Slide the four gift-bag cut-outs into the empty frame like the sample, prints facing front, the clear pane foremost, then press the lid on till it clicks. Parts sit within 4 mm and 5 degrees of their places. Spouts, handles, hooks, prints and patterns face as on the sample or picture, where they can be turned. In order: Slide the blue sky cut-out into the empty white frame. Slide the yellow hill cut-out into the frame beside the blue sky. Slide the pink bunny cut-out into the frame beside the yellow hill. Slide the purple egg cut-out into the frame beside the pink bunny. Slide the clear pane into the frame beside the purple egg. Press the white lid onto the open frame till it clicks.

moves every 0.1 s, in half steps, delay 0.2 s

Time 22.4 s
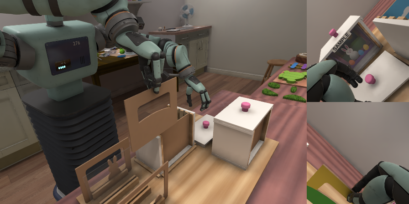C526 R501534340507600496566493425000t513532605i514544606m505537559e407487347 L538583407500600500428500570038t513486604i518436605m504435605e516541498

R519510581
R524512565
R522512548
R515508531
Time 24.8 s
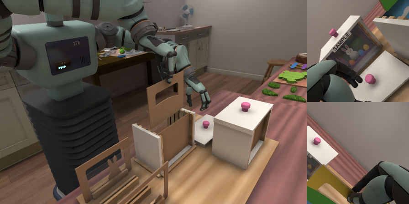C526 R509540366506600497567494426000t513532605i514544606m505537559e421486357 L538583407500600500428500570038t513486604i518436605m504435605e516541498

hold
R498496499
R498496499
hold
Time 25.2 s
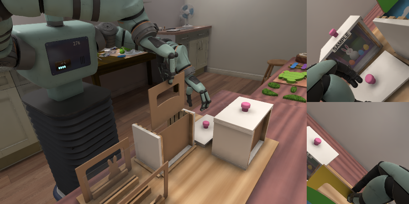C526 R510540365507600498568494427000t513532605i514544606m505537559e421487357 L538583407500600500428500570038t513486604i518436605m504435605e516541498

hold
R497498501
R500500500500502500500
R500500500500504500500
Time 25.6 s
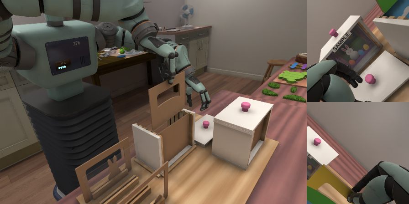C526 R510540365507600498568494427000t513532605i514544606m505537559e421487357 L538583407500600500428500570038t513486604i518436605m504435605e516541498

R499500502500504500500
R497502501
R496504500
R496506500
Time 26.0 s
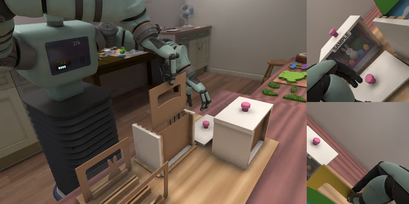C526 R511541365507600498566494425000t513532605i514544606m505537559e422487358 L538583407500600500428500570038t513486604i518436605m504435605e516541498

R496504500
R495502497
R495500497499500502500
R497500501496500503500
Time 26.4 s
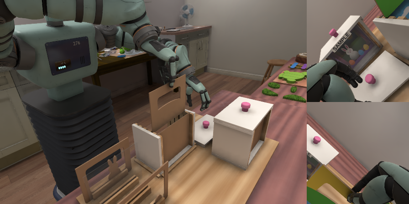C526 R510543365507600498566494425000t513532605i514544606m505537559e422488358 L538583407500600500428500570038t513486604i518436605m504435605e516541498

R500500504495500504500
R502502505
R502502505
hold
